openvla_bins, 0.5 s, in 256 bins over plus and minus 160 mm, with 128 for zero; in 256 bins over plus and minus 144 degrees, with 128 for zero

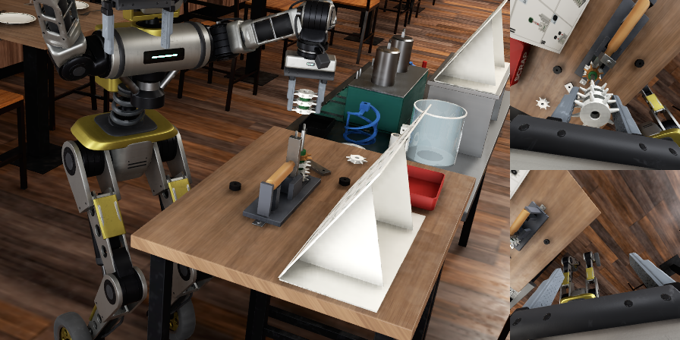R -224 -241 1351, -10 90 42, -80 18 -58, 110. L 112 -146 1614, -10 90 42, -99 -10 -2, 53. Base. Camera 741, 10 -90 -42

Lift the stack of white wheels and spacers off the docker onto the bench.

128 128 128 128 128 128 255 54 132 164 127 131 129 71 128 128 128
